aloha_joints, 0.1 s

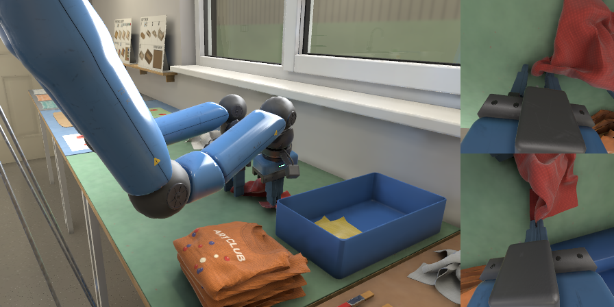R joints -15 20 89 7 -99 -69, 565 -61 824, 14 17 -98, 99 -10 12, 3. L joints -14 21 83 2 -104 17, 548 92 795, 0 -3 -100, 5 -100 3, 36. Torso joints 638. Base. Camera 41 -688 1209, 51 80 -32, 84 -54 0
[-0.243, 0.368, 1.449, 0.034, -1.808, 0.300, 0.39, -0.253, 0.346, 1.561, 0.130, -1.729, -1.199, 0.03, 0.638, 0.000, 0.000, 0.000]

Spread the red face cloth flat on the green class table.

[-0.243, 0.369, 1.450, 0.034, -1.809, 0.300, 0.30, -0.253, 0.346, 1.560, 0.130, -1.729, -1.200, 0.02, 0.638, 0.000, 0.000, 0.000]
